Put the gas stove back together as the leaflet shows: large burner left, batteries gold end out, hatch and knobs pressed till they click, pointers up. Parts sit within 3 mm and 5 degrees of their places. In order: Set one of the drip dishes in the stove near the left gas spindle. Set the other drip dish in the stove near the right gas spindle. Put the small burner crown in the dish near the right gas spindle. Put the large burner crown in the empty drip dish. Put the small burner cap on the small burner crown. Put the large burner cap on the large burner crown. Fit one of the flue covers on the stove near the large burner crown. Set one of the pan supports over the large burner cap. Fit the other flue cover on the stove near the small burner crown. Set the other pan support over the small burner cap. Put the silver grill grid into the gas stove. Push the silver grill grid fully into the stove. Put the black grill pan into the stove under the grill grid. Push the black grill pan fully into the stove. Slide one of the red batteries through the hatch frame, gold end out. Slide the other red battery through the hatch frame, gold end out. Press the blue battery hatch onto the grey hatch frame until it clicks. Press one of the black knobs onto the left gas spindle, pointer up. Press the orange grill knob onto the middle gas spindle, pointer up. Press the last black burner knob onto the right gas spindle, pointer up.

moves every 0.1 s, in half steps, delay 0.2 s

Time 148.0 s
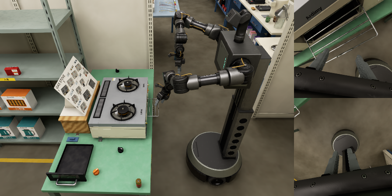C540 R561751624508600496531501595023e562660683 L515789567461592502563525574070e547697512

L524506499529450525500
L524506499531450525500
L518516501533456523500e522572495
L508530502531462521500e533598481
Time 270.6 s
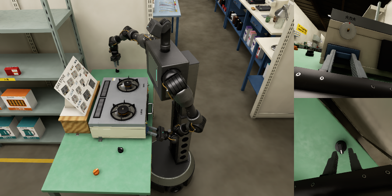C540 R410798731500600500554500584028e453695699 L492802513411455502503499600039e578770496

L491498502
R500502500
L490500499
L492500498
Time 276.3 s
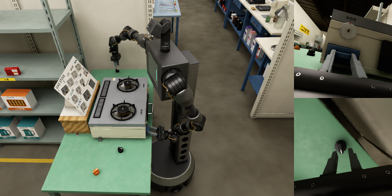C540 R410798731500600500554500584028e454694699 L492802513411454499501497600039e578769498

L491488502
hold
L491490502499498504500
L491494504495498505500
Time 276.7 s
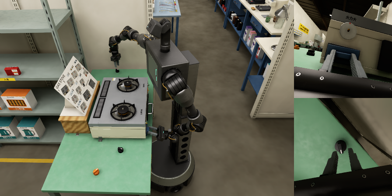C540 R410798731500600500554500584028e454694699 L492802513410456500502497600039e579769496

L491500504493498504500
L491500502491500502500
L491496502
L492494500499500502500
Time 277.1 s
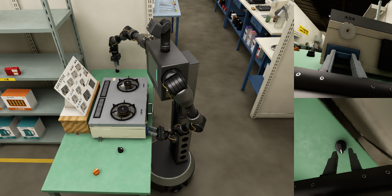C540 R410798731500600500554500584028e454694699 L492802513411455501501501600039e578770497

L494496500506500502500
L492496500510500503500
L492498498508498502500
L490498497506496502500
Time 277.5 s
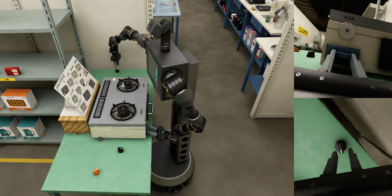C540 R410798731500600500554500584028e454694699 L492802513411455502501502600039e578770496

L488498497504492501500
L487498496502492501500
L485496496502492501500
L487496496
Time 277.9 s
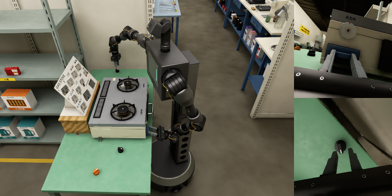C540 R411798731500600500554500584028e454694699 L492802513411455499500498600039e578769499

L489496495
hold
L491496495
hold
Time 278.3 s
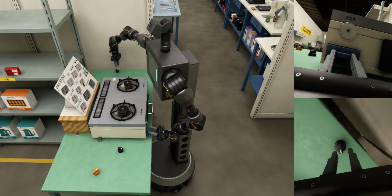C540 R411798731500600500554500584028e454694699 L492802513411455497498498600039e578769500

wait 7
L493496496
hold
L491496495
L491494495
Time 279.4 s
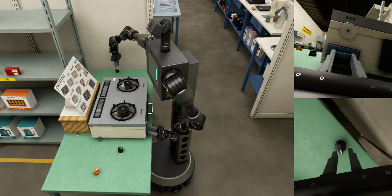C540 R410798731500600500554500584028e454694699 L492802513411455497497498600039e578769500

L491492495
L490492497
L492492500
L492492500501496502500
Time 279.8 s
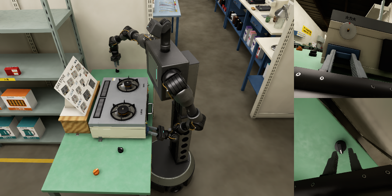C540 R410798731500600500554500584028e454694699 L492802512411455497497499600039e579769499

L489496501498498501500
L491500502496498501500
L491502502496498501500
L492504500496498501500
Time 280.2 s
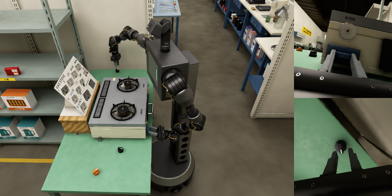C540 R410798731500600500554500584028e454694699 L492802513411455498497501600039e578769499

L490504497498498499500
L490502497504498499500
L493502496509496498500
L493500496511496499500
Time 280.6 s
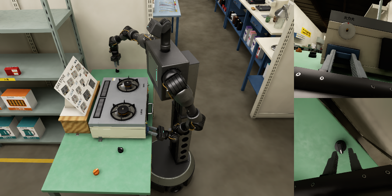C540 R410798731500600500554500584028e454694699 L492802513411454498497502600039e578769500

L492498498
L491500502
L493500502
L493498504
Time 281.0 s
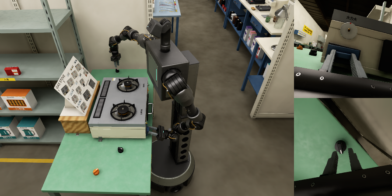C540 R410798731500600500554500584028e454695699 L492802512411455496497496600039e578769501

L492500506
hold
L492502508
L493504510
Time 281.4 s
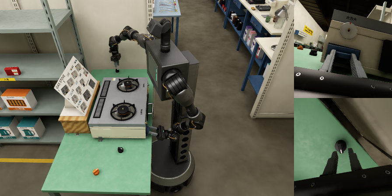C540 R410798731500600500554500584028e454694699 L492802513411455495496496600039e578769502

hold
L493504509502500499500
L493502504507502498500
L494498500
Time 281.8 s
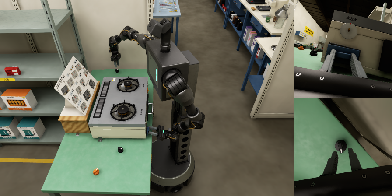C540 R411798731500600500554500584028e454694699 L492802513411454494495496600039e578769504

L494496498
L493494494502502501500
hold
L494496492
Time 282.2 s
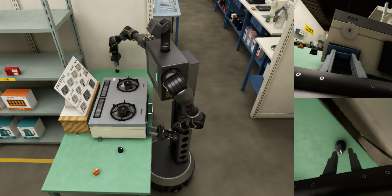C540 R410799731500600500554500584028e454695699 L492803513411455494496494600039e579769503

R498500499 L493498494501496502500
L493500496499496502500
L492502500498498501500
L494500498
